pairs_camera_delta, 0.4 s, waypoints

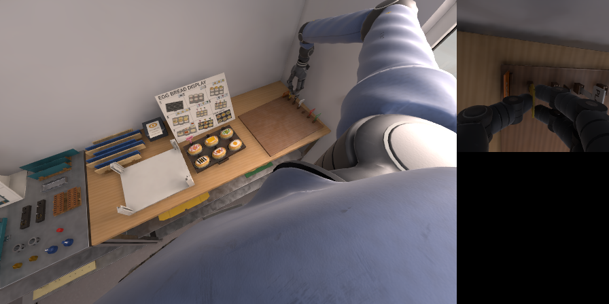R 449 -429 1120, 4 55 83, 50 71 -49, 0, tips 0 -11 176, 15 10 178, -15 11 178. Base. Head -31 60. Camera 861, 0 -49 -87

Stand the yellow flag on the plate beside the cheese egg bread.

position x=-3 y=-13 z=-25 grip=+1 thumb thumb_x=+0 thumb_y=+7 thumb_z=-3 index index_x=+0 index_y=-5 index_z=-2 middle middle_x=+0 middle_y=-5 middle_z=-2
